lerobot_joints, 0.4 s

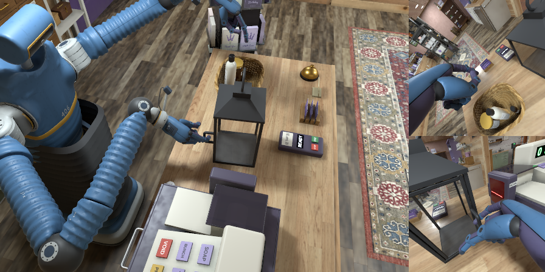R joints 95 40 -71 126 -143 91 -39, 731 -34 131, 55 59 -59, 71 -70 -4, 35, tips 15 5 144, 15 77 142, 6 35 80, -9 31 71. L joints 120 48 -71 96 80 -98 46, 746 284 331, 0 0 -100, -100 0 0, 0, tips 34 -90 107, 30 -118 142, 6 -31 68, -9 -28 61. Torso joints 223. Camera 924 -746 970, -16 63 -76, 97 25 0
{"right_j1.pos": 95.1, "right_j2.pos": 40.0, "right_j3.pos": -71.2, "right_j4.pos": 125.7, "right_j5.pos": -142.8, "right_j6.pos": 91.2, "right_j7.pos": -38.6, "right_grip.pos": 30, "right_thumb_x.pos": 15.5, "right_thumb_y.pos": 5.3, "right_thumb_z.pos": 143.5, "right_index_x.pos": 15.2, "right_index_y.pos": 76.9, "right_index_z.pos": 141.9, "right_middle_x.pos": 6.3, "right_middle_y.pos": 34.7, "right_middle_z.pos": 80.0, "right_ring_x.pos": -8.5, "right_ring_y.pos": 31.5, "right_ring_z.pos": 70.5, "left_j1.pos": 119.9, "left_j2.pos": 48.3, "left_j3.pos": -70.8, "left_j4.pos": 96.4, "left_j5.pos": 79.7, "left_j6.pos": -97.8, "left_j7.pos": 45.5, "left_grip.pos": 0, "left_thumb_x.pos": 34.5, "left_thumb_y.pos": -90.0, "left_thumb_z.pos": 106.7, "left_index_x.pos": 29.7, "left_index_y.pos": -118.4, "left_index_z.pos": 141.8, "left_middle_x.pos": 5.6, "left_middle_y.pos": -30.5, "left_middle_z.pos": 67.5, "left_ring_x.pos": -8.9, "left_ring_y.pos": -28.5, "left_ring_z.pos": 61.1, "t1.pos": 222.5}

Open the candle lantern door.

{"right_j1.pos": 95.6, "right_j2.pos": 38.4, "right_j3.pos": -71.3, "right_j4.pos": 129.8, "right_j5.pos": -143.2, "right_j6.pos": 97.0, "right_j7.pos": -34.7, "right_grip.pos": 29, "right_thumb_x.pos": 14.6, "right_thumb_y.pos": 5.9, "right_thumb_z.pos": 143.8, "right_index_x.pos": 14.9, "right_index_y.pos": 77.1, "right_index_z.pos": 142.1, "right_middle_x.pos": 7.2, "right_middle_y.pos": 34.5, "right_middle_z.pos": 80.3, "right_ring_x.pos": -8.5, "right_ring_y.pos": 31.6, "right_ring_z.pos": 70.4, "left_j1.pos": 119.9, "left_j2.pos": 48.3, "left_j3.pos": -70.8, "left_j4.pos": 96.4, "left_j5.pos": 79.7, "left_j6.pos": -97.8, "left_j7.pos": 45.5, "left_grip.pos": 0, "left_thumb_x.pos": 34.4, "left_thumb_y.pos": -89.8, "left_thumb_z.pos": 106.9, "left_index_x.pos": 29.8, "left_index_y.pos": -118.2, "left_index_z.pos": 141.9, "left_middle_x.pos": 5.8, "left_middle_y.pos": -30.2, "left_middle_z.pos": 68.3, "left_ring_x.pos": -9.0, "left_ring_y.pos": -28.4, "left_ring_z.pos": 61.8, "t1.pos": 222.5}
